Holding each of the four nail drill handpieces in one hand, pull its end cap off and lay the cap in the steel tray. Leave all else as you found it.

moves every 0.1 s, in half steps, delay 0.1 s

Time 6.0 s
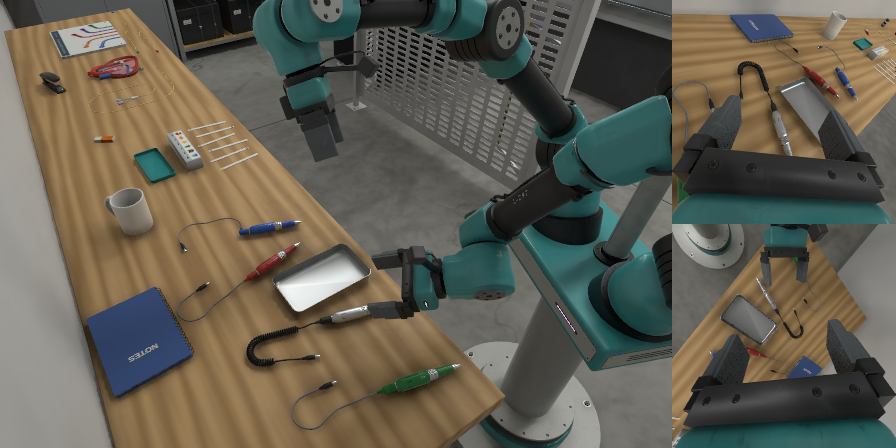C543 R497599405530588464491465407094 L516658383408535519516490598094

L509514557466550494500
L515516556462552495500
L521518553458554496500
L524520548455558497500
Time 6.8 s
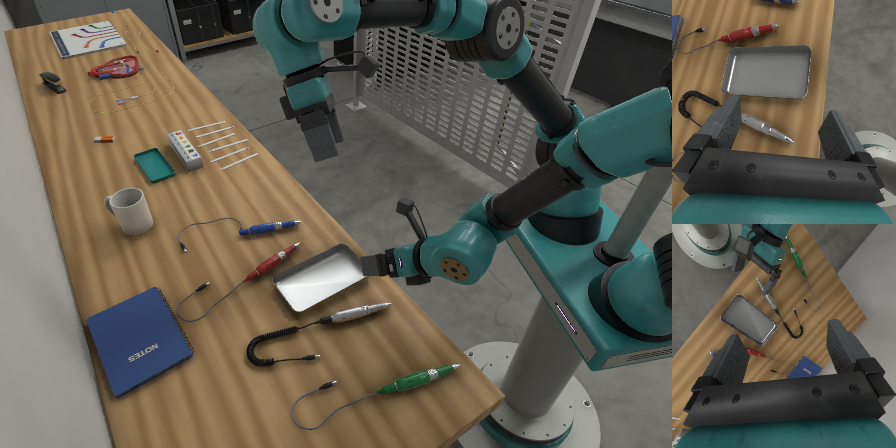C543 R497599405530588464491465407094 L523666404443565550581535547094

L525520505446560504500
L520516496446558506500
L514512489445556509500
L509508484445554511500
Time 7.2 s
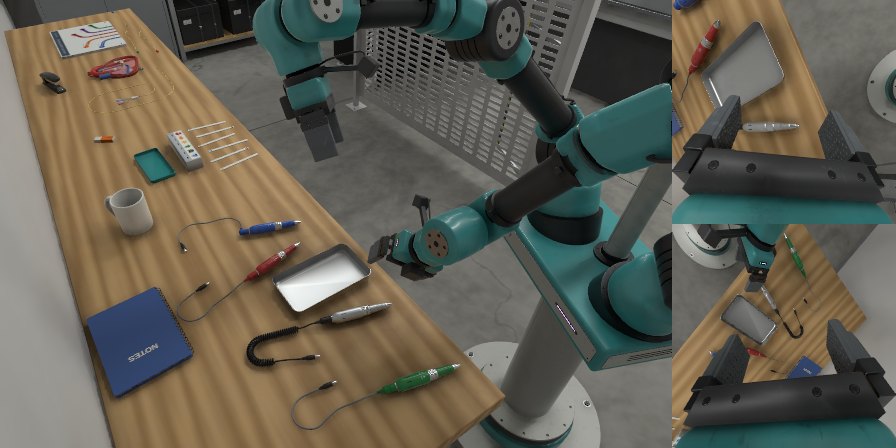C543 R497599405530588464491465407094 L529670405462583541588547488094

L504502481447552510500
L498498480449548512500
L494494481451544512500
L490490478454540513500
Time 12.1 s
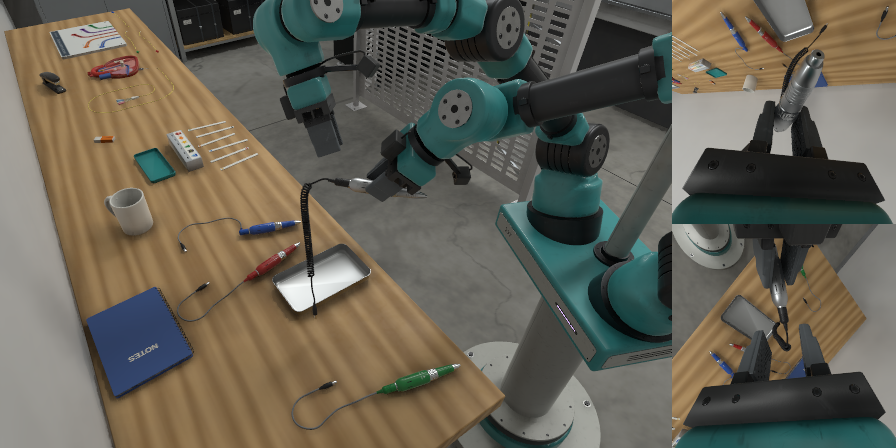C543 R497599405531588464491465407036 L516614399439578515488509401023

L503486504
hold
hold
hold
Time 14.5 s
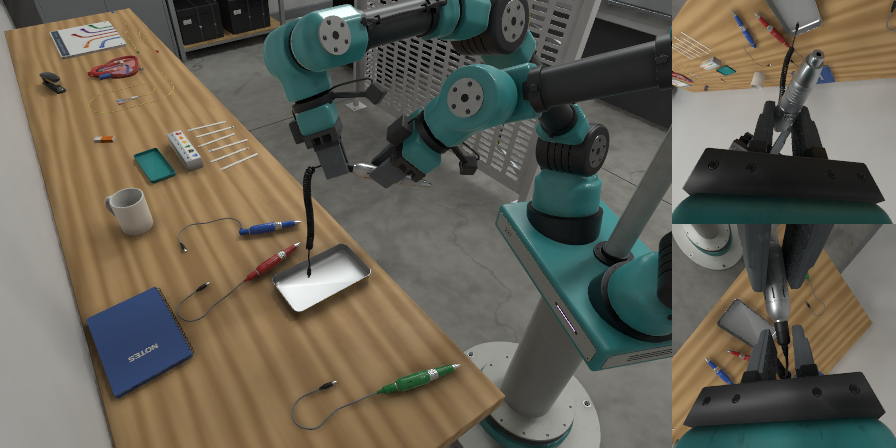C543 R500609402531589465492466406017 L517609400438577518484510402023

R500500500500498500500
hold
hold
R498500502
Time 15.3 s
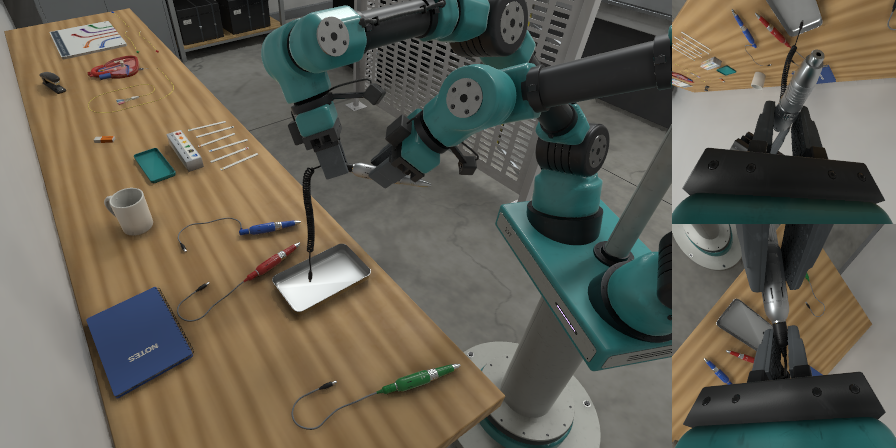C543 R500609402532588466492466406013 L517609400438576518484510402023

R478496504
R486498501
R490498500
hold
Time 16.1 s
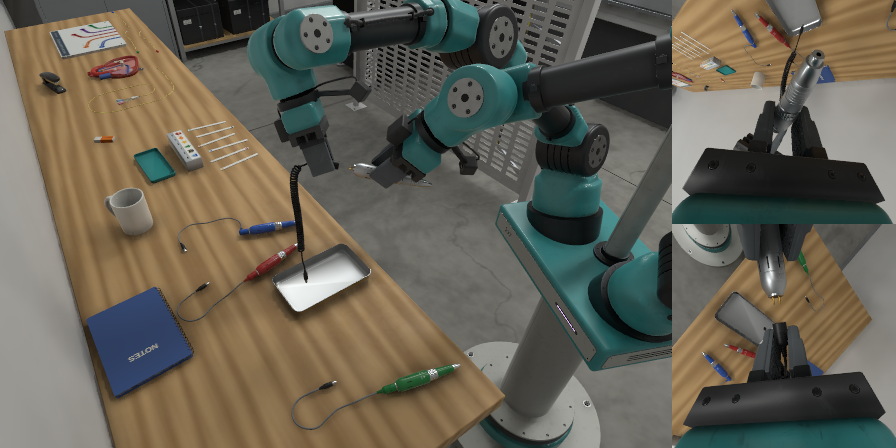C543 R494608402531589466492466406013 L517609400438576518484510402023

hold
hold
hold
hold
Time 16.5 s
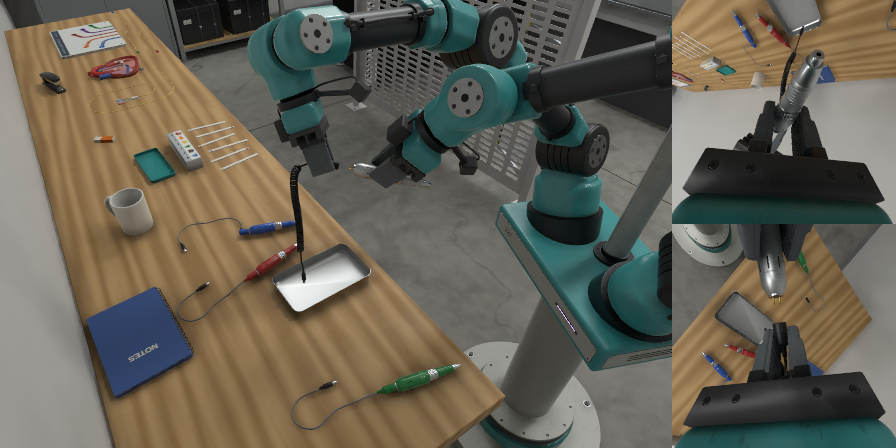C543 R494608402531589466492466406013 L517609400438576518484510402023

hold
hold
hold
hold
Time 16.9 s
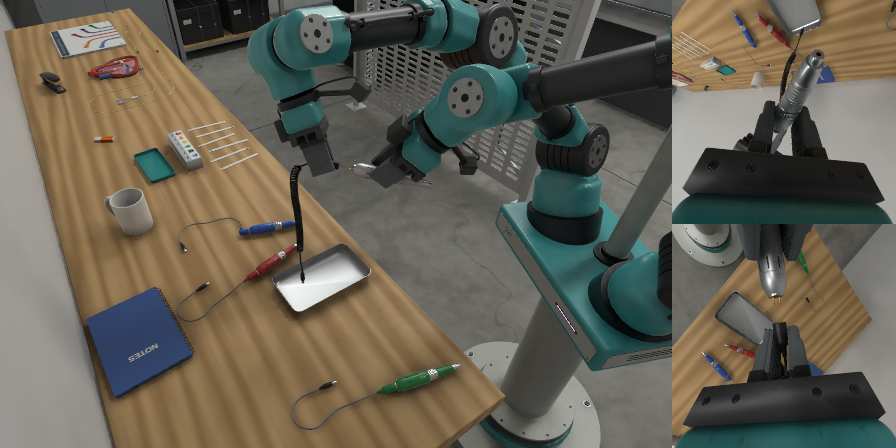C543 R494608402531589466492466406013 L517609400438576518484510402023

hold
hold
R500510500500498502500 L498510498
R500522502501494506500 L495526497500496498500
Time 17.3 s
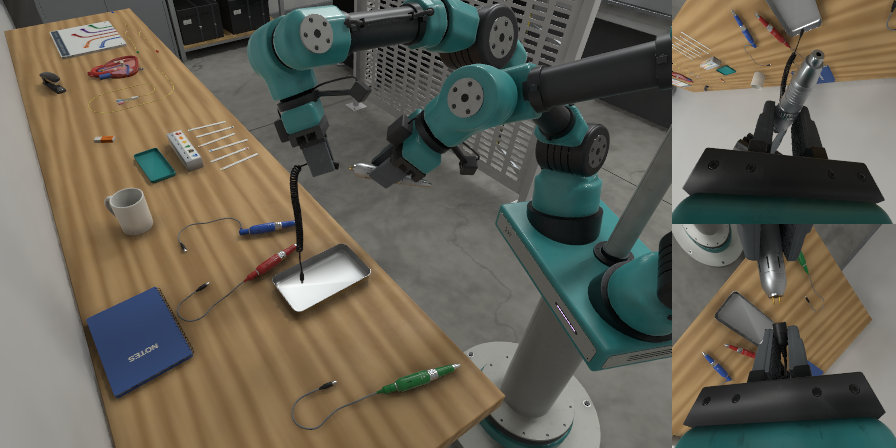C543 R494608402531589466492466406013 L517609400438576518484510402023

R498542502500488512500 L492550491497492496500
R498558502500480518500 L488570488497490496500
R497576507500476522500 L483590487497486494500
R496586511501474524500 L483602485497484493500
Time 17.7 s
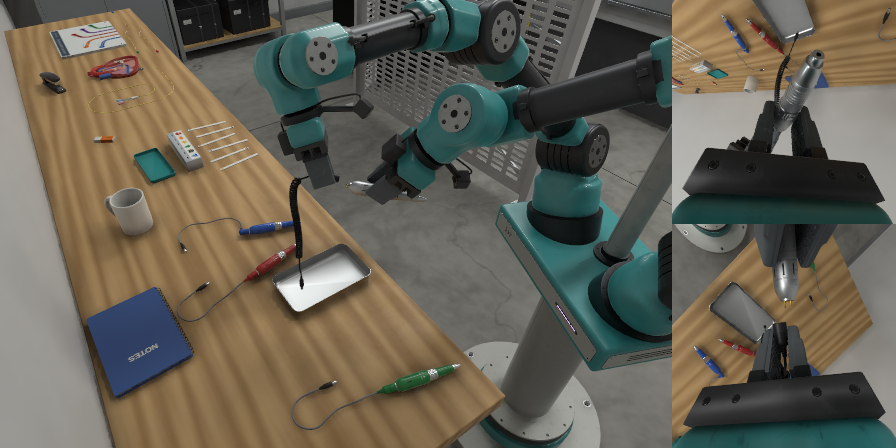C543 R494617403527591468504466406013 L515619398439578514489509401023

R494588520501472524500 L483606485497484493500
R494590524501472526500 L482606483497484494500
R493588528501472526500 L485604485497484494500
R494588530501472526500 L485606485497482493500
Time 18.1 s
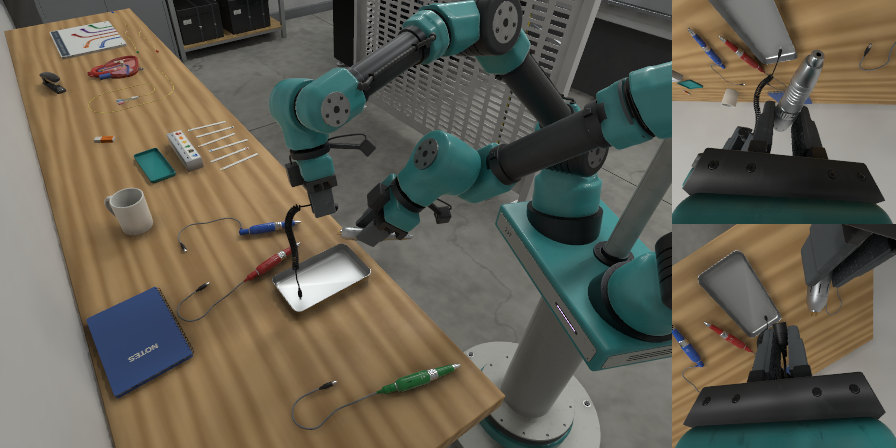C543 R493636407515595473529470409013 L511642395442581504502506400023

R492588532501472524500 L483608485497482493500
R494586530501472524500 L483604485497484494500
R494588530501472526500 L487604486497484494500
R494588530501472526500 L492600489497484494500
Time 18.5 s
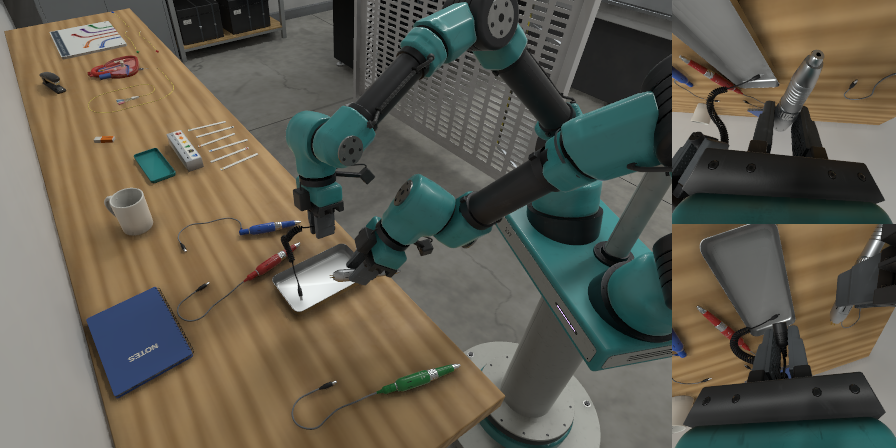C543 R491656413503597476553478418013 L508666392446584494515503401023

R493588526501472524500 L495590493499486494500
R494586522501472524500 L499574496499490494500
R495580515500476522500 L500554498497492496500
R496570509501480518500 L500536500
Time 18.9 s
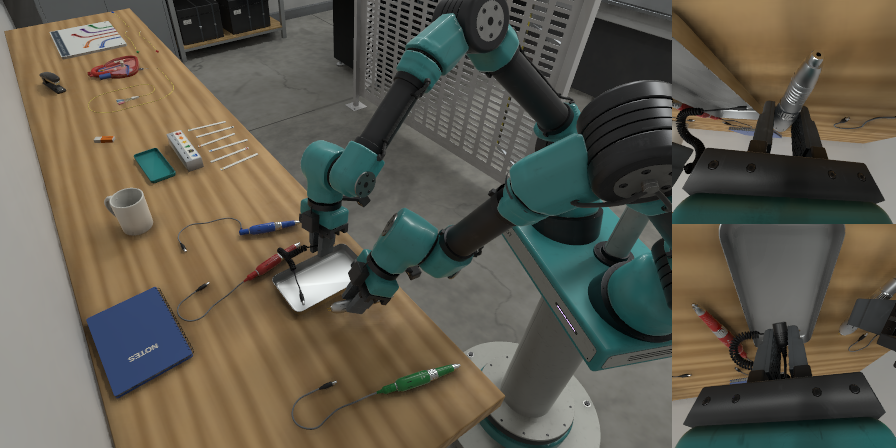C543 R490675419489596476572491432013 L507685390451586488526501403023

R497554505501486514500 L500520500
R500540502500492508500 L500512500
R500524500
R500516500
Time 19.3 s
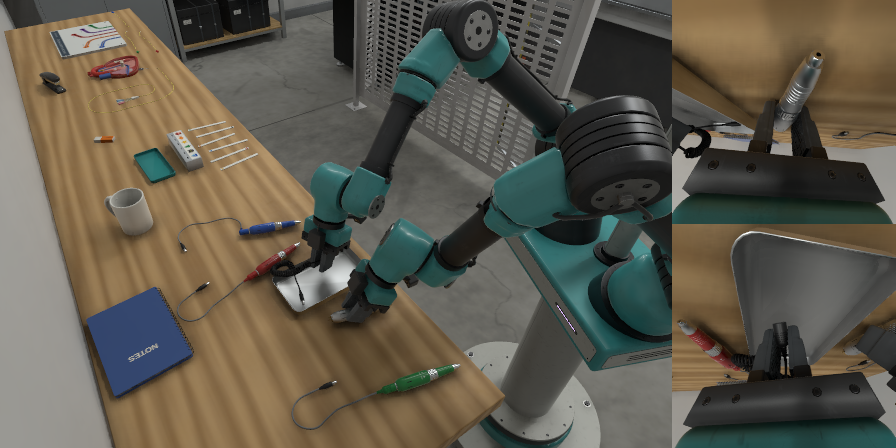C543 R489687420482595475580499440013 L506691390452586486527500404023

R500508500
hold
hold
hold
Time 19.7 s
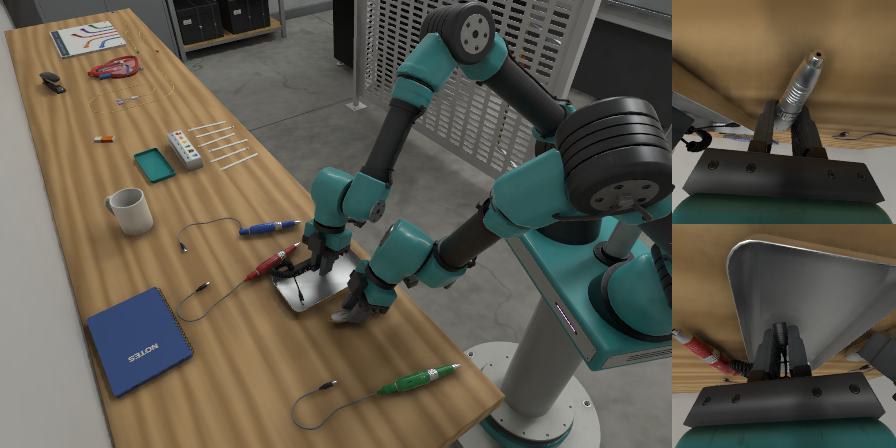C543 R489690420482595475580500440013 L506691390452587486527500404023

R500500500500500500511 L500500500500500500515
hold
hold
hold
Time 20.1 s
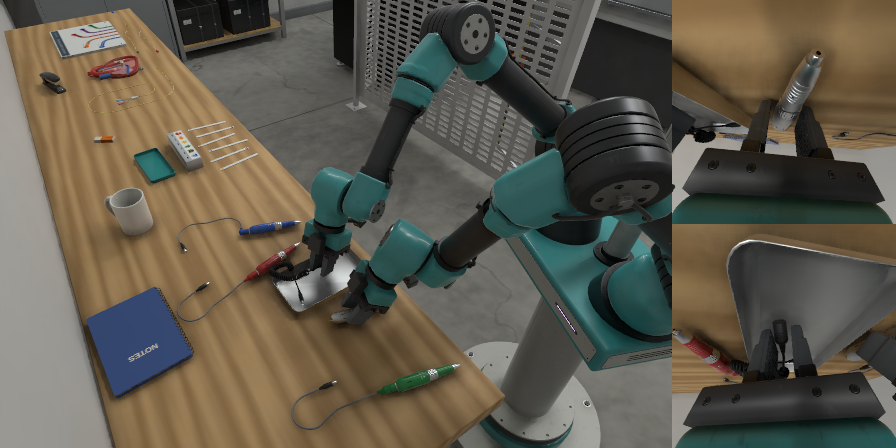C543 R489690420482595475580500440024 L506691390452587486527500404036

hold
hold
R500498500
R500490500 L500490500
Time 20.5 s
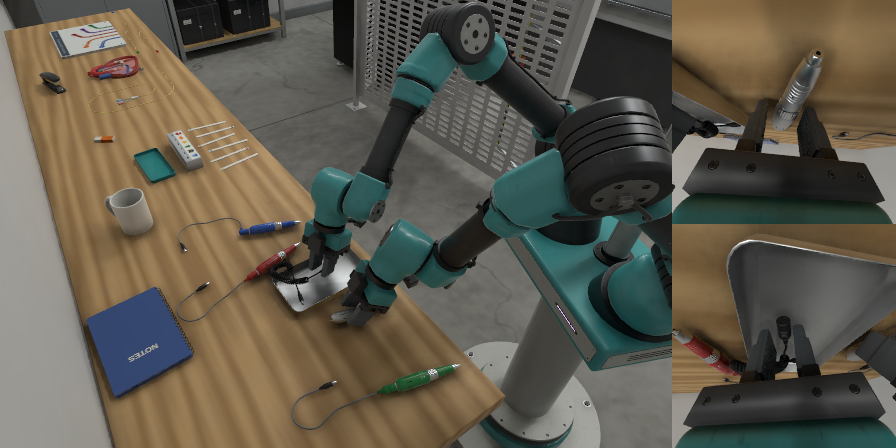C543 R489690420482595475580500440024 L506691390452587486527500404038

R500476500 L502476500
R501448504 L506452497
R502424508 L513436491
R504406520 L530436478
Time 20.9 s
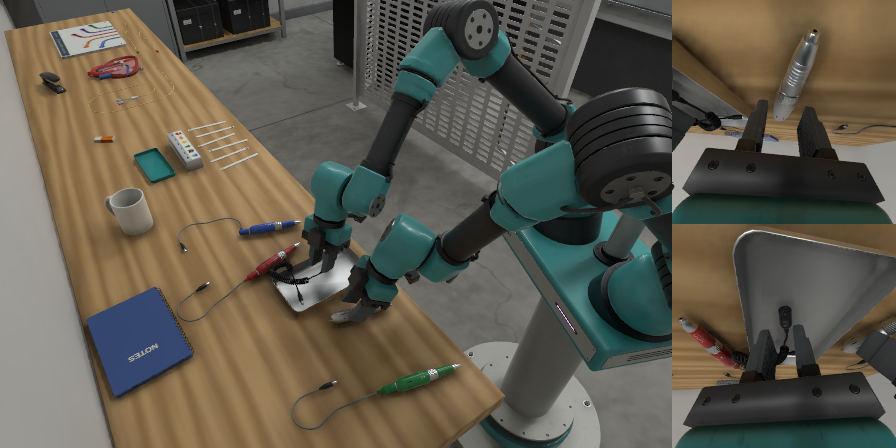C543 R489684420482595475580500440024 L507686390452587486527500404038

R506402531500500500512 L548450462500498500514
R510408541 L565470449
R510424543 L576492440
R509444535 L581504435500498500500
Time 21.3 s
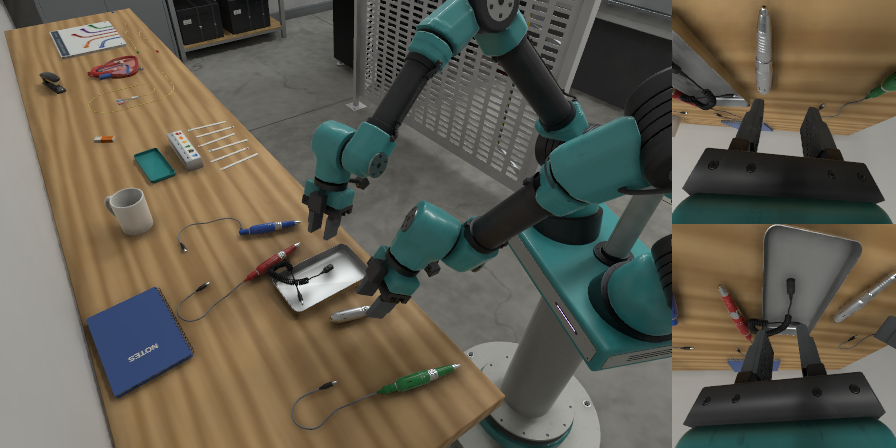C543 R491663426481595475580500440035 L517675382452586486528500404051

R505462524 L585510433
R502484510 L585512434500498498500
R501496504 L583510435
L572508443500498500500
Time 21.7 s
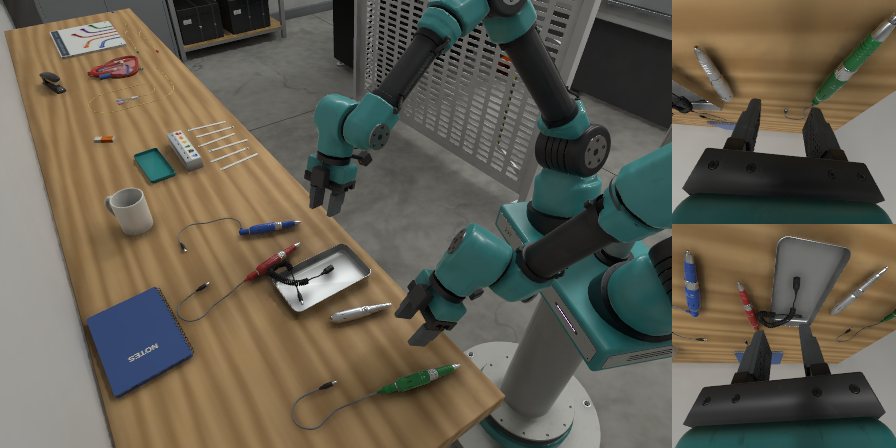C543 R492655432482595475580500440036 L535676368452586485529500404052

L558508454
L537506470
L521504484
L509502494500498498500
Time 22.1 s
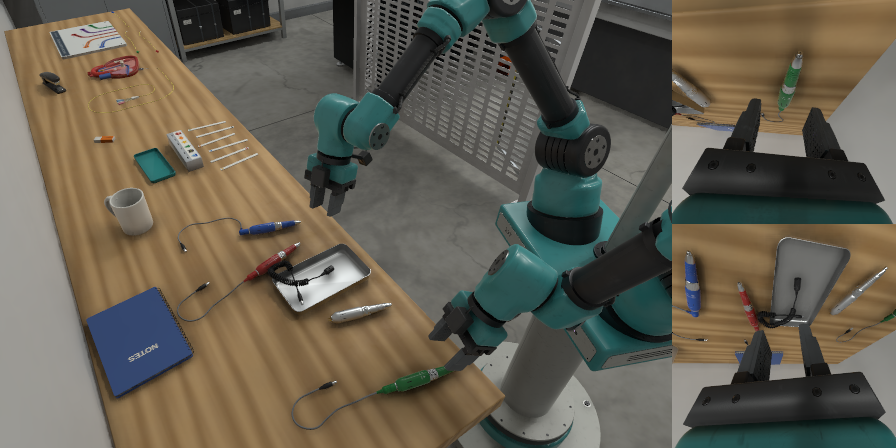C543 R492655432482595475580500440036 L548678358452586485530500405052

hold
L500500500
hold
hold
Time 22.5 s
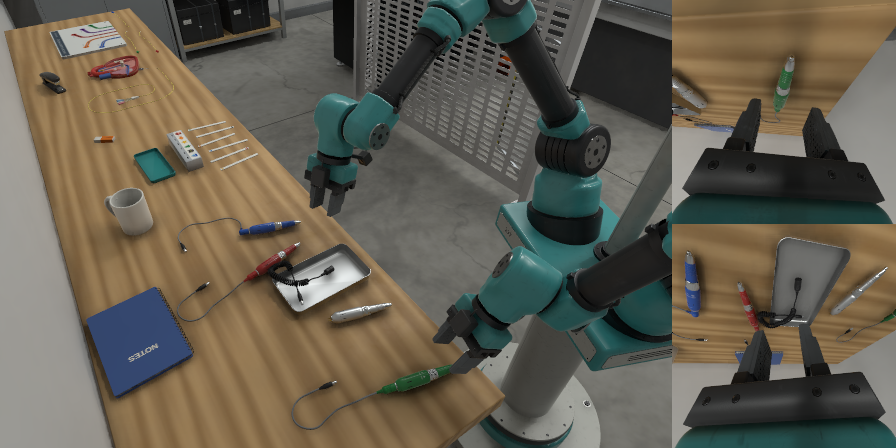C543 R492655432482595475580500440036 L549678357452587484531500405052

hold
hold
hold
hold
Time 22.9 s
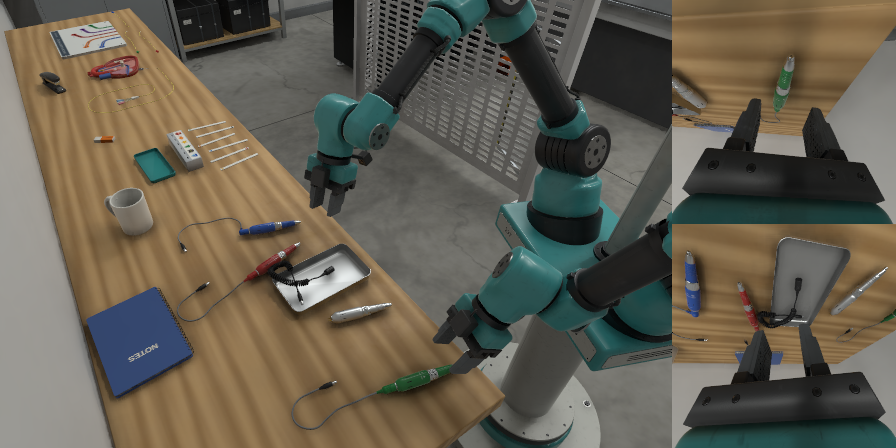C543 R492655432482595475580500440036 L549678357452587484531500405052

hold
hold
hold
hold
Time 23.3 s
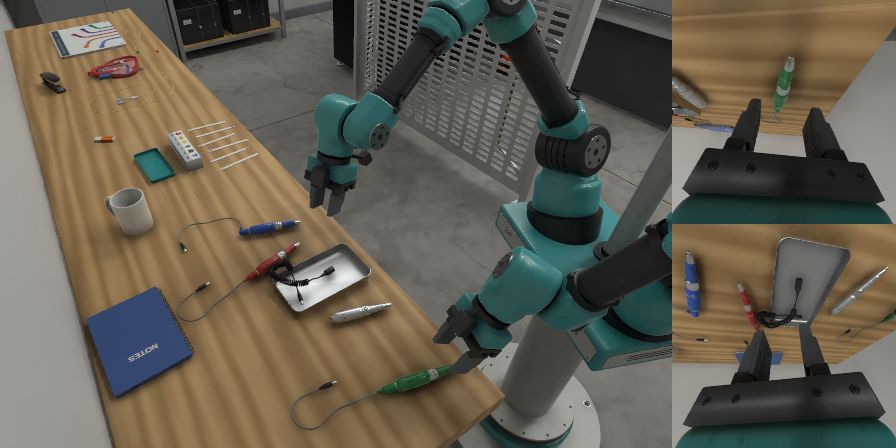C543 R492655432482595475580500440036 L549678357452587484531500405052

hold
L491506498
L480514494
L463528489
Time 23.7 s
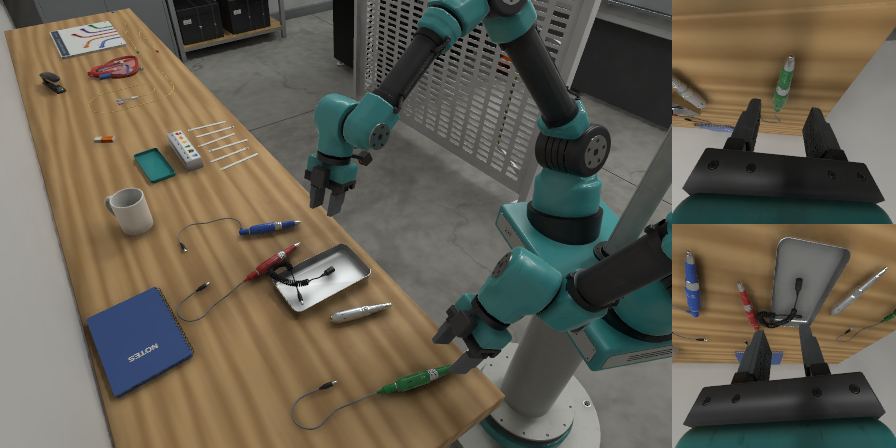C543 R492655432482595475580500440036 L548678357452587484531500405052

L450538485
L452542485
L461540487
L474534493
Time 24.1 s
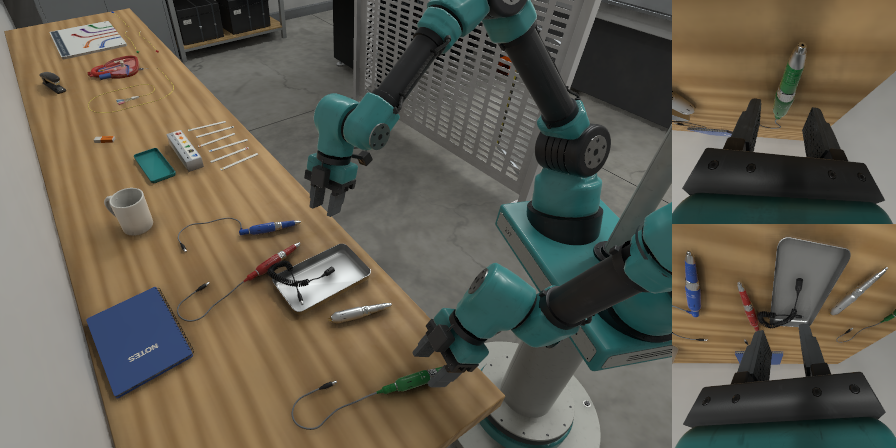C543 R492655432482595475580500440036 L539686354453587484531500405052

L487524496500498500460
L496514499500500500460
L498506498500500500460
L500502498500500502460
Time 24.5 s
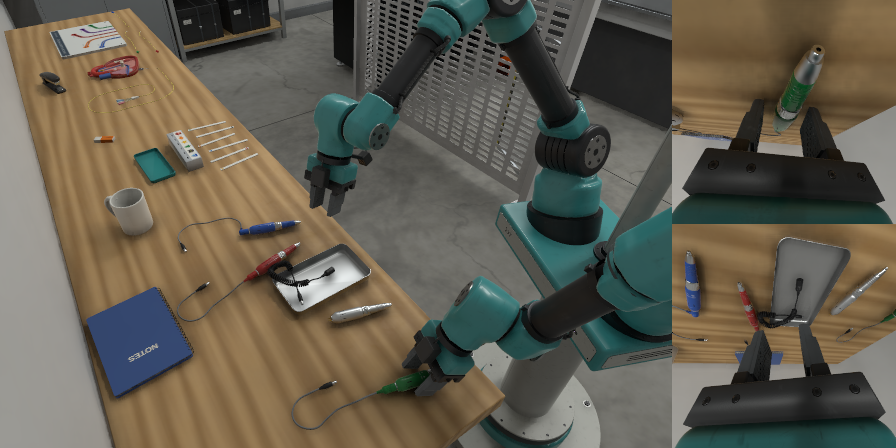C543 R492655432482595475580500440036 L535691353453587484531500405041

hold
L500500500500500500500
hold
hold
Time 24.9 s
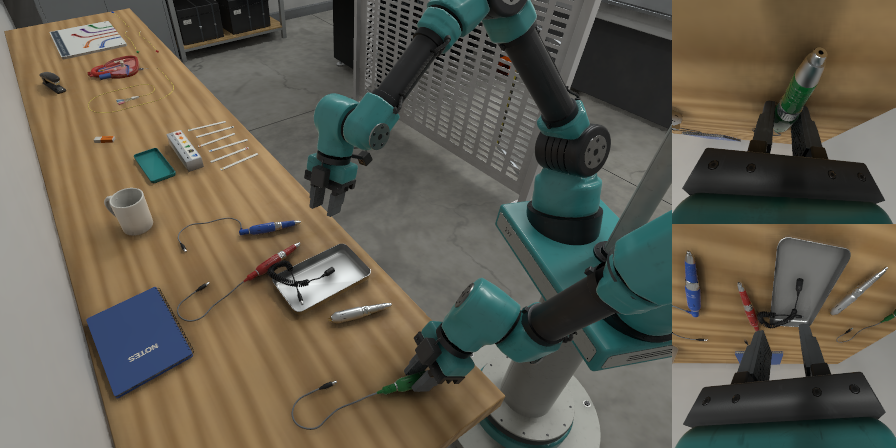C543 R492655432482595475580500440036 L535692353452586484531500405023

hold
R500494498500502498500 L500488502
R501488494499506496500 L500474502
R502480487496514491500 L500450500500502500500
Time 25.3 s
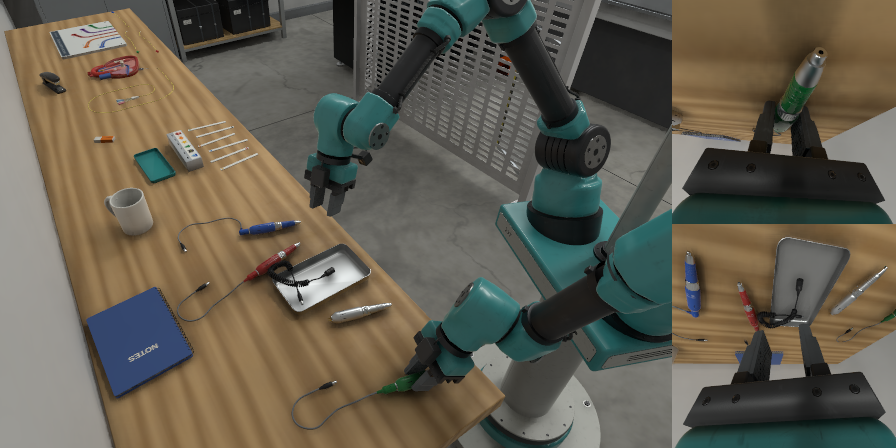C543 R492654432482595475580499440036 L535691353452587484531500405023

R500472482495522487500 L500426500500506500500
R502464477495526483500 L498404502500512502500
R503460475494528481500 L495394507501518504500
R502464477494526481500 L489394514501524504500
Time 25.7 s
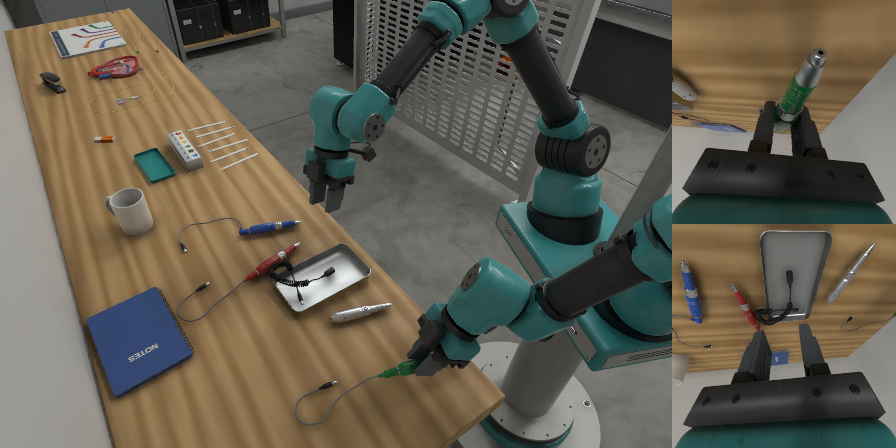C543 R492648428487596474570490429036 L535676353451586487526500404023

R502468481495522485500 L484400521499526504500
R501474484495520487500 L480412524499524504500
R501476485496516489500 L479426527500520502500
R499480486496514491500 L477432527500518502500
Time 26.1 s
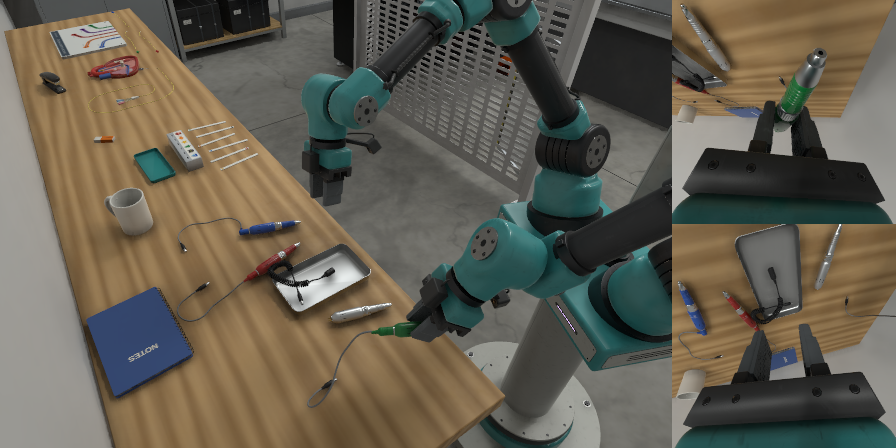C543 R493641424494596472554479419036 L532655357447585496509501400023

R501478485496516491500 L476432531499518504500
R501476485498518488500 L472434534499520504500
R501472484495520487500 L469434541500524502500
R502468479495522485500 L464438548500528502500
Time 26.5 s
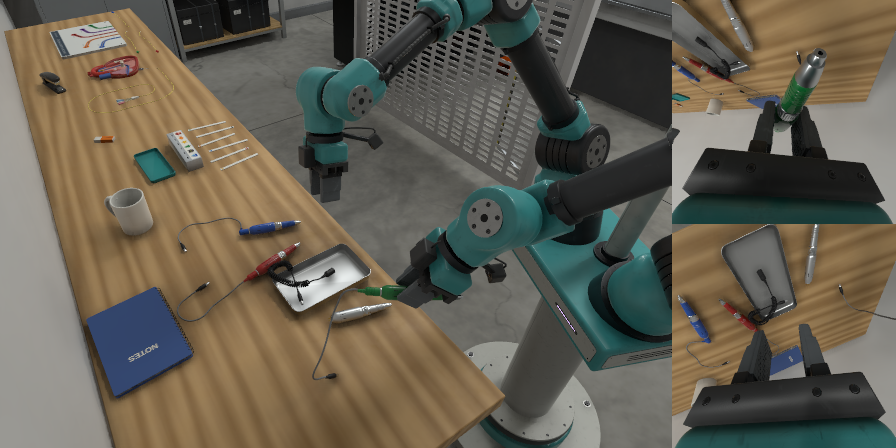C543 R493636421498595470542473413036 L526640364445583504494501400023

R502462477494526481500 L456440557499532504500
R501458473494530479500 L451440563499536506500
R501458473492532479500 L451442564501538506500
R502458471492530479500 L457448559501536504500
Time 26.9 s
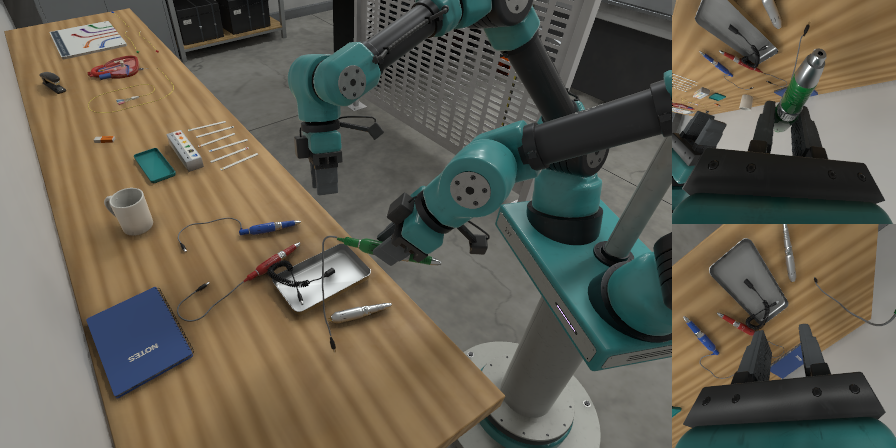C543 R493628416505594465520465408036 L517626376445582517470500404023

R501456473492530479500 L460452555501532504500
R503456473494530479500 L471464538501522504500
R501456473494530479500 L481476526501516504500
R501456471492530479500 L490490512
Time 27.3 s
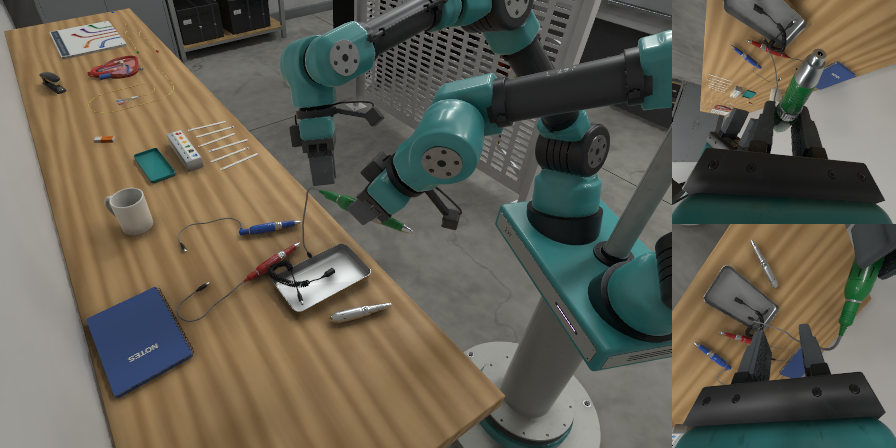C543 R494618410510590458492459409036 L509616388448580530450500414023

R501458473492530481500 L496496503
R501460475495528483500
R502464477495524485500
R501474484494516489500
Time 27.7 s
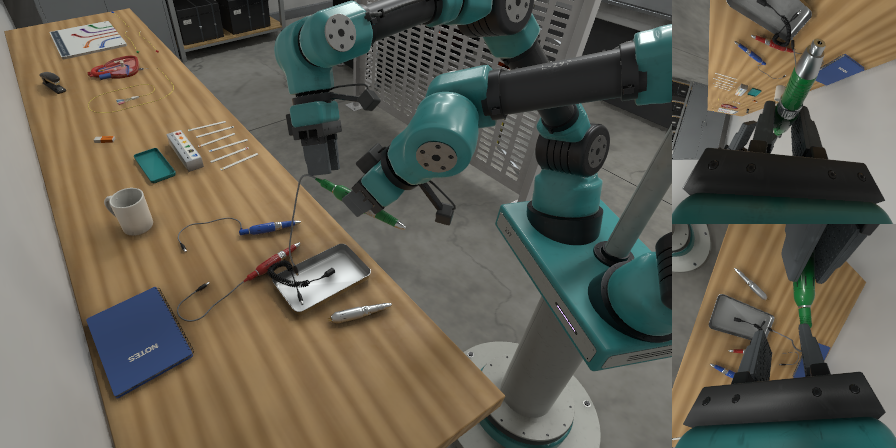C543 R494609404513586451466458416035 L508615389448579532447500415023

R498484488495510493500
R497494496497506496500
L500500500
R500500500500500500500
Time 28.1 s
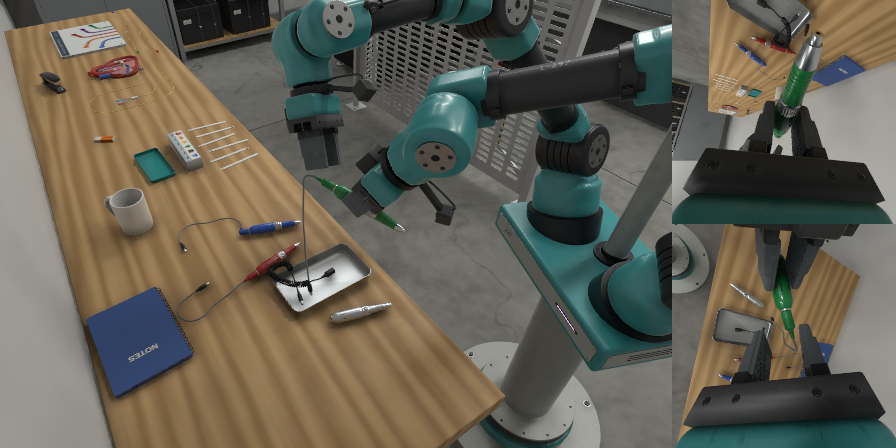C543 R494605402514584447456458421036 L508615389449580532447500416023

hold
hold
hold
hold
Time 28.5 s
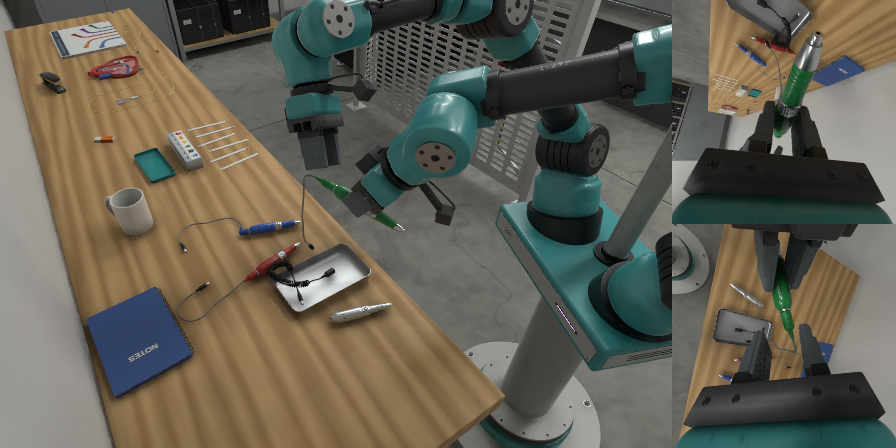C543 R494605402514584447456458421036 L508615389449580532447500415023

hold
hold
hold
hold
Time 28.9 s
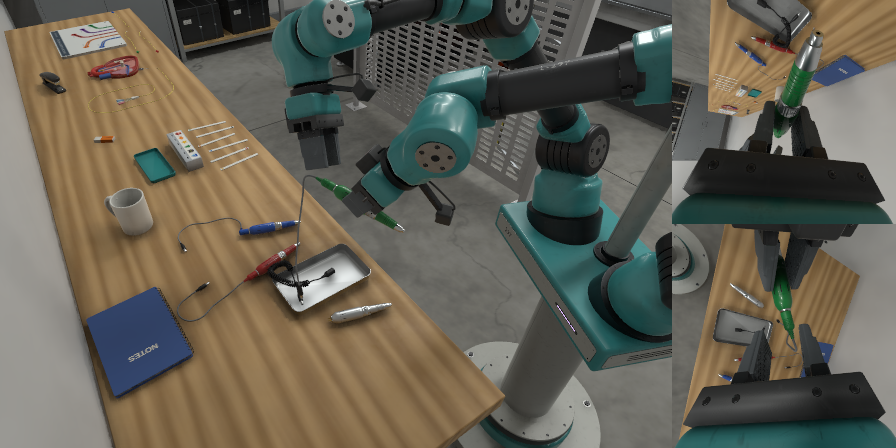C543 R494605402514584447456458421036 L508615389449580532447500415023

hold
hold
hold
hold
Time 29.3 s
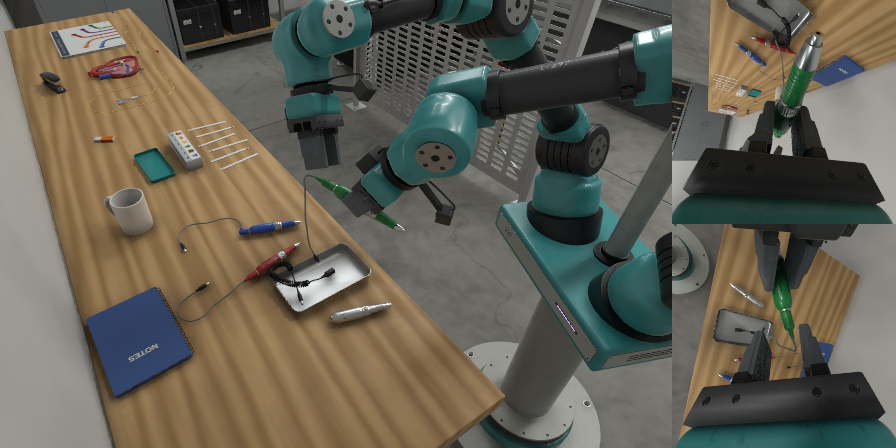C543 R494605402514584447456458421036 L508615389449580532447500415023

R500504498
R499510494
R498520488
R497528482
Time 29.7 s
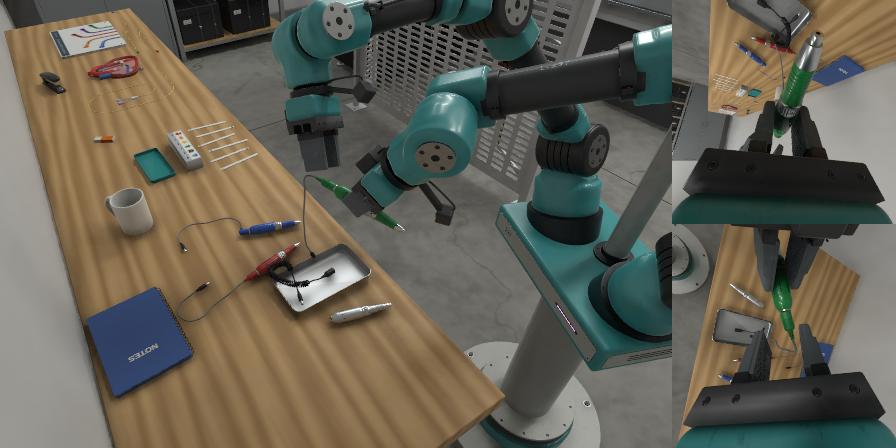C543 R494606401514584447456458421036 L508615389449580532447500415023

R494532481
R494530481500500500464
R495522487
R498512492
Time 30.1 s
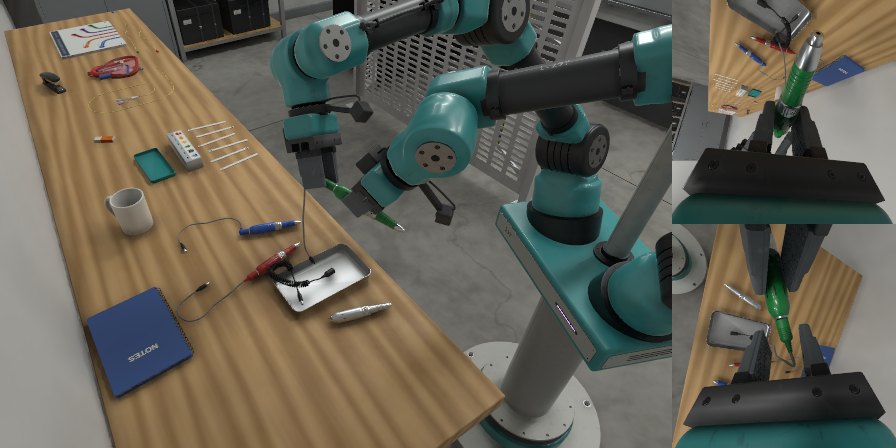C543 R493613397514584447456458421033 L508615389449580532447500415023

hold
R500502498
L500498500
hold
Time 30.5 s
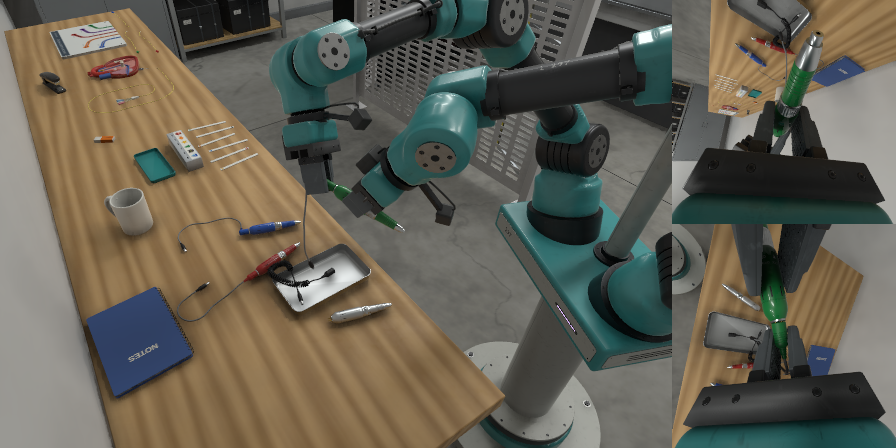C543 R493614396514584447456458421013 L508615389449580532446500416023

hold
R498500500
R494500503
R489500506
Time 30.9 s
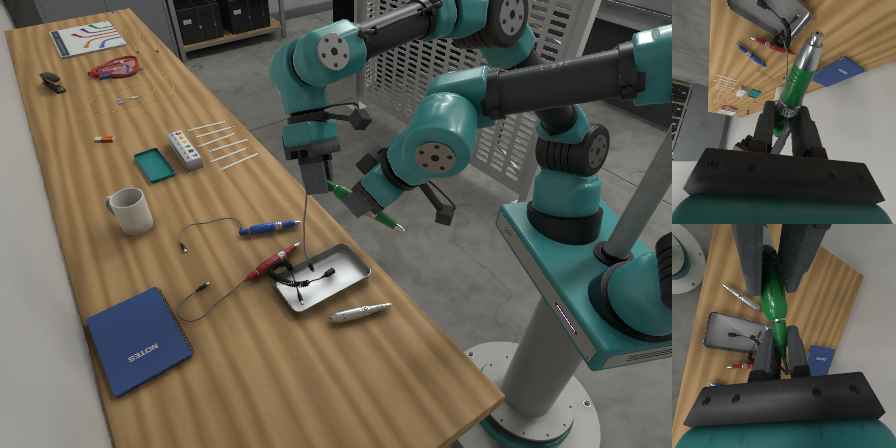C543 R493614396514584447456458421012 L508615389449580532447500415023

R482498512
R476498515
R477498517
R485498507
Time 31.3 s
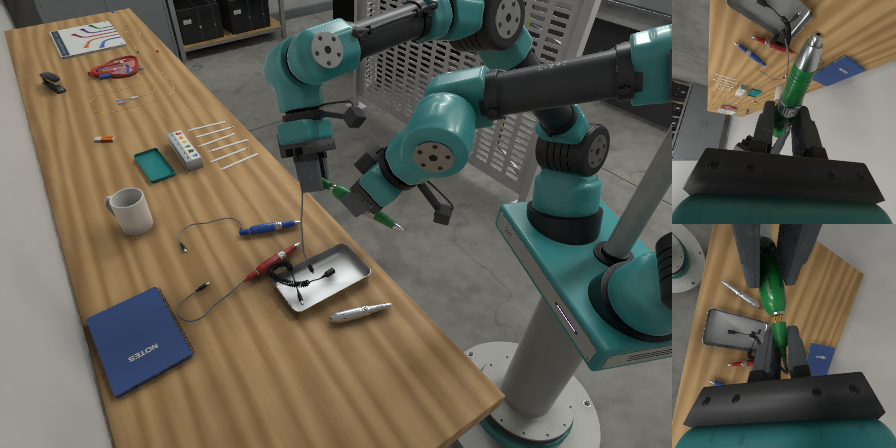C543 R490614398514584447456458421012 L507615389449580532447500415023

R493498503
hold
hold
hold
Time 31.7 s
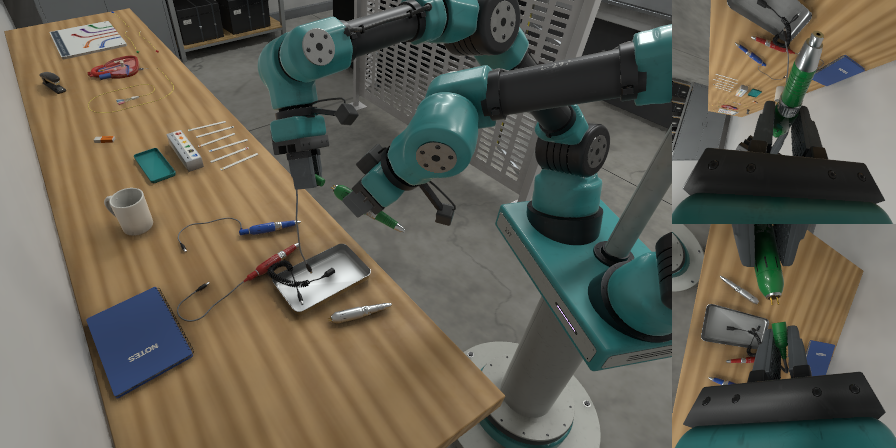C543 R488614399514584447456458421012 L508615389449580532447500415023

hold
hold
hold
hold
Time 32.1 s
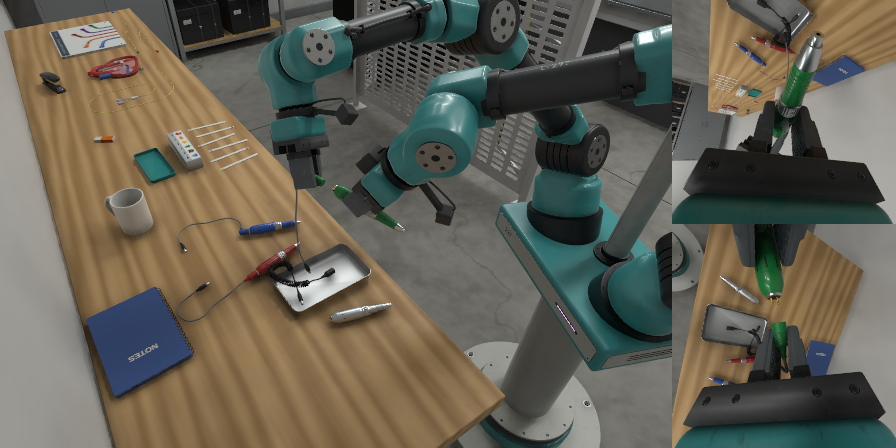C543 R488614399514584447456458421012 L508615389449580532447500415023

hold
hold
R498500500
hold
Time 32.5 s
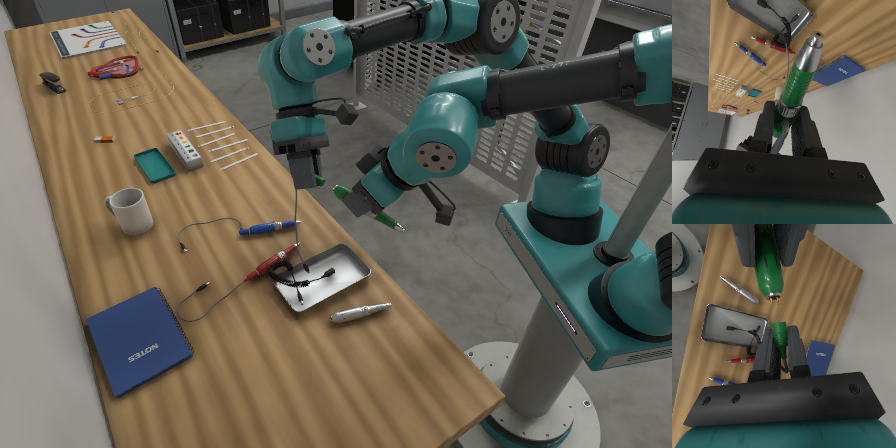C543 R488614399514584447456458421012 L508615389449580532447500415023

hold
hold
hold
hold
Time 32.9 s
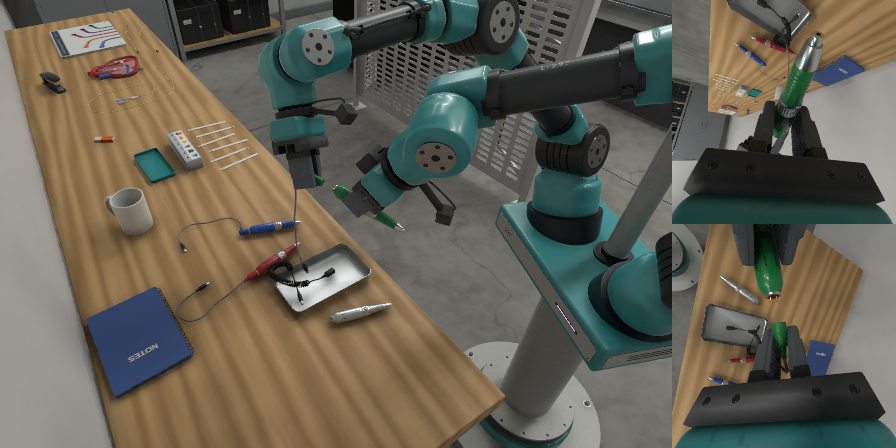C543 R487614399514584447456458421012 L508615389449580532447500415023

hold
R500510502503498504500 L505508495500498498500
R500526502505496507500 L510522488500492498500
R500550502511492512500 L517542474500486498500
